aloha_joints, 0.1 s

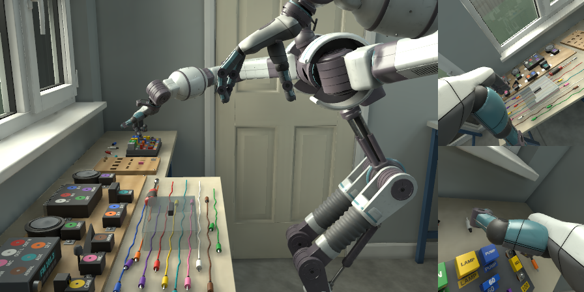R joints 111 56 -92 100 45 -86 99, 800 -386 41, 0 -2 -100, 65 -76 2, 0, tips 116 60 78, 27 76 136, 9 54 93. L joints 102 131 -53 128 112 -63 3, 361 581 370, 0 0 -100, -100 0 0, 119, tips 22 14 152, 30 -130 154, 6 -130 154. Torso joints 388. Base. Camera 445 1503 487, 0 -97 -25, -100 0 0
[1.782, 2.284, -0.928, 2.227, 1.957, -1.095, 0.049, 1.00, 0.022, 0.014, 0.152, 0.030, -0.130, 0.154, 0.006, -0.130, 0.154, 1.931, 0.974, -1.604, 1.743, 0.778, -1.505, 1.722, 0.00, 0.116, 0.060, 0.078, 0.027, 0.076, 0.136, 0.009, 0.054, 0.093, 0.388, 0.000, 0.000, 0.000]

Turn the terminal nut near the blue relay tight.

[1.780, 2.283, -0.926, 2.227, 1.955, -1.096, 0.050, 1.00, 0.022, 0.014, 0.152, 0.030, -0.130, 0.154, 0.006, -0.130, 0.154, 1.930, 1.085, -1.610, 1.791, 0.787, -1.156, 1.324, 0.00, 0.116, 0.060, 0.078, 0.027, 0.076, 0.135, 0.009, 0.054, 0.093, 0.388, 0.000, 0.000, -0.001]
